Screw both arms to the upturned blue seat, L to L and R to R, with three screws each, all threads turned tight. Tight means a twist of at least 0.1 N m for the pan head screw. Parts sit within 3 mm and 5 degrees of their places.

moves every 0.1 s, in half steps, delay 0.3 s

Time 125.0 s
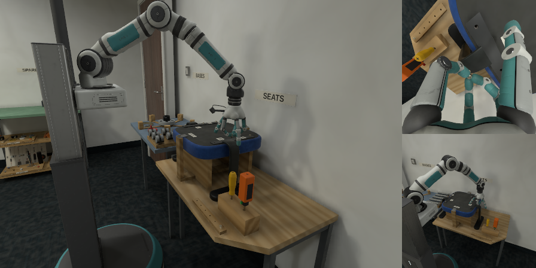C518 R541576498498600502588501547006t500489632i594469643m507510633r494508632l411471645e461450500

R511524531
R503522512
hold
R498500501
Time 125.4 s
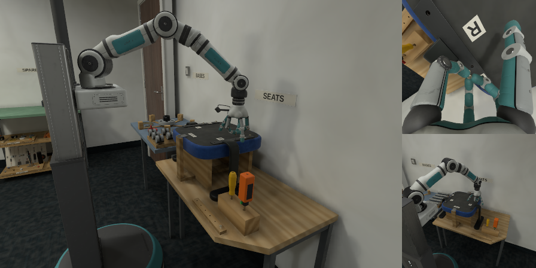C518 R548579515498600502588501547006t500489632i594469643m507510633r494508632l411471645e465457509

hold
R497498499
hold
hold
R498498497
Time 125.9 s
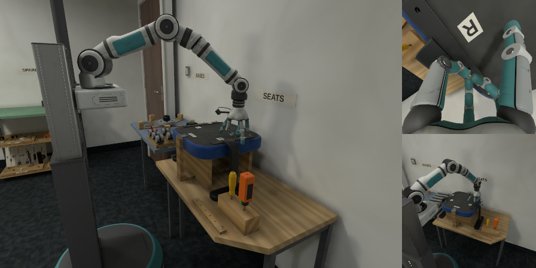C518 R548582516498600503588500547006t500489632i594469643m507510633r494508632l411471645e466459510

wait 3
R498502501
R498506501m497494495
R498508501
R498506501
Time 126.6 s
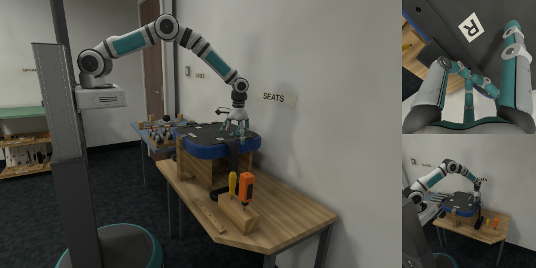C518 R548582515498600503588500547006t500489632i594469643m507510633r494508632l411471645e466459510

R498506501
R500504500
R499502498
hold
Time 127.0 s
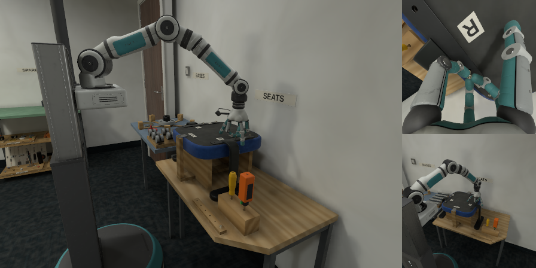C518 R548584516498600503588500547006t500489632i594469643m507509632r495509632l411471645e467460510

R497500499
Rr501497498
hold
hold
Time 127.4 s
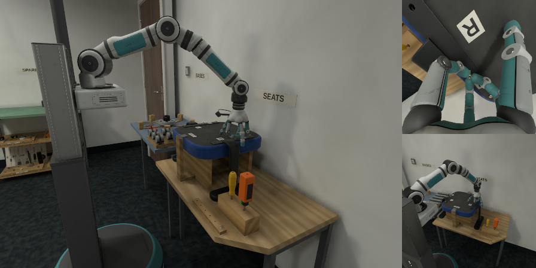C518 R548584516498600503588500547006t500489632i594469643m507509632r495509632l411471645e467461510

hold
R496498501
R493500500
hold
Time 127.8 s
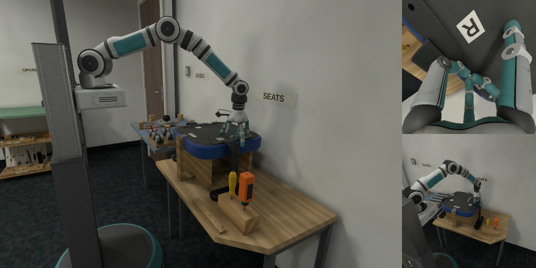C518 R548585516498600503588500547006t500489632i594469643m507509632r494509632l411471645e467461510

R497502499
R497504499
R497504499
hold
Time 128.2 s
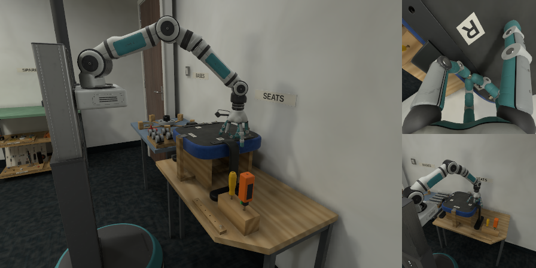C518 R548585516498600503588500547006t500489632i594469643m507509632r494509632l411471645e467461510

hold
Rt500504498m497496497r501498499
Rt500501499m499499499r500499500
Rt500499500m501500500r500501500
Rm501500500r500501500
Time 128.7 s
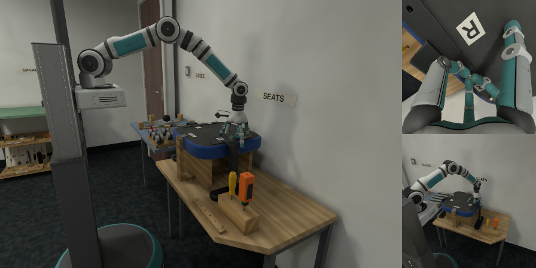C518 R548586516498600503588500547006t500489632i594469643m507509632r494509632l411471645e467461510

Rt500499499m501501499r500501499
Rr499501499
Rt500497500i501500499m501503500r497503500l498499499
Rt500496500m502504500r497504500
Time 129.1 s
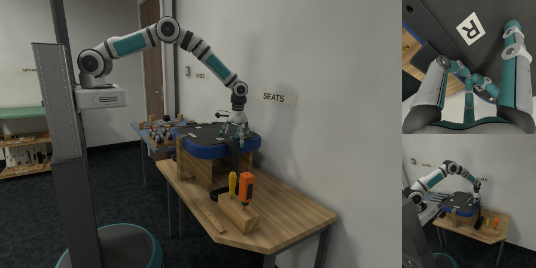C518 R548586516498600503588500547009t500487633i594469643m508510633r494510633l411471645e467461510

Ri502499499m502503500
Rm501501500
Rl499500499
Ri508498494l490497494
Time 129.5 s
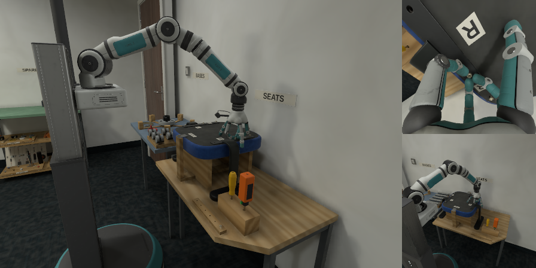C518 R548586516498600503588500547015t500484633i595469643m509512632r492512632l410471644e467461510

Ri511496492l485495491
Ri511496491
Ri509497493m500501500l491497494
R497496499i506498495l492497494
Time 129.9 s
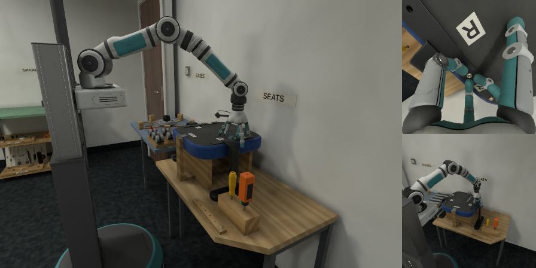C518 R548586516498600503588500547018t500483632i603467638m510513632r491514632l401468639e467461510

R497484499i504499496r499500500l493498494
R499468498
R495458489i502500498
R491456475l497499497
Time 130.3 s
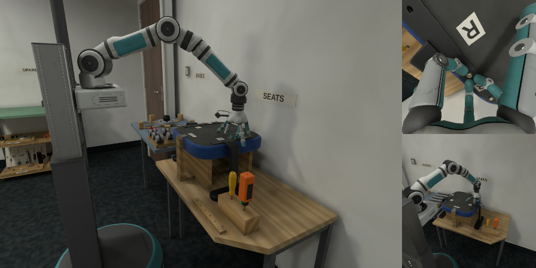C518 R547585516498600503588500547018t500483632i612464630m510514632r491514632l390464632e467461510

R483468449i504499496
R475484421499500498500
R467494395i504498496
R462496376497500499500i504498496
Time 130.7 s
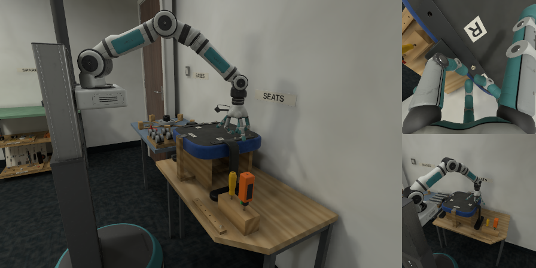C518 R546577510499600503588500547019t500483632i610465632m510514632r490514632l390464631e464454507

R461496370
R460496369497500499500i501500499
R461496370
R458496370497500499500
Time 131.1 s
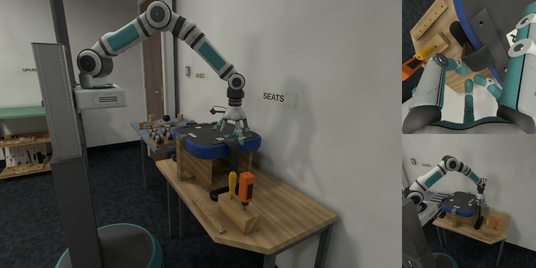C518 R539576489499600502588500547019t500483632i613463629m510514632r490514632l389464631e461450499

R458496370497500499500
R461496370496500498500
R462500372i502499498
R462506379497500499500
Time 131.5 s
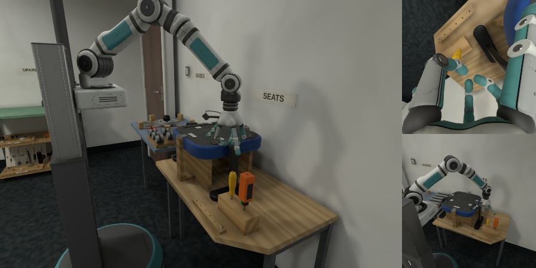C518 R530576457500600500588500547019t500483632i611464631m510514632r490514632l389464631e456447482

R467526398497500499500
R475548421
R482578447497500499500
R489600469
